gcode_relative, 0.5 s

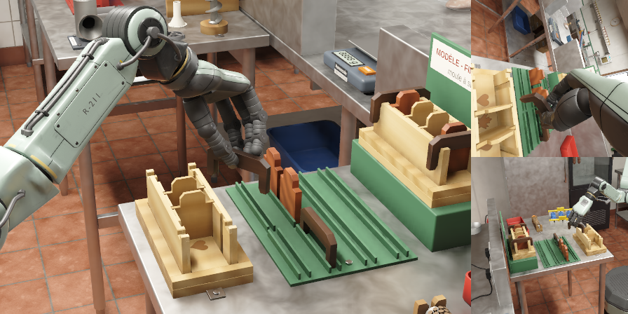R 616 235 152, 27 -34 -90, 79 61 1, 7, tips 20 43 148, 27 69 151, 5 69 149, -16 63 145. Base. Camera 237 -780 694, 31 84 -45, 94 -35 0

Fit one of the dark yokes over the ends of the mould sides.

G91 G1 X-58.9 Y79.1 Z4.7 A0.2 B-0.8 C40.6 S0.0
